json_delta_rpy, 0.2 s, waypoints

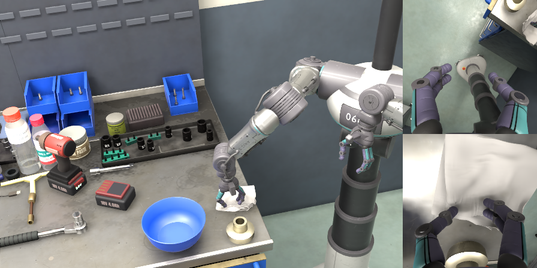R 329 -272 14, -6 5 -100, -77 63 8, 30, tips 0 -20 95, 8 22 96, -8 21 96. L 260 30 232, 22 -13 -97, -35 -94 5, 45, tips 0 29 96, 8 -27 97, -8 -28 97. Camera 1176 256 985, -66 -48 -58, -55 83 -7

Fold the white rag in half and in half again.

{"right": {"position": {"x": 1.0, "y": -1.8, "z": -1.3}, "rotation": {"roll": 0.7, "pitch": 0.9, "yaw": 0.0}, "grip": 0.01, "thumb": {"thumb_x": 0.0, "thumb_y": 17.0, "thumb_z": -5.0}, "index": {"index_x": 0.0, "index_y": -14.0, "index_z": -3.0}, "middle": {"middle_x": 0.0, "middle_y": -14.0, "middle_z": -3.0}}, "left": {"position": {"x": 0.1, "y": -0.2, "z": 0.0}, "grip": 0.55, "thumb": {"thumb_x": 0.0, "thumb_y": 0.0, "thumb_z": -0.1}, "index": {"index_x": 0.0, "index_y": -0.3, "index_z": 0.0}, "middle": {"middle_x": 0.0, "middle_y": -0.3, "middle_z": 0.0}}}
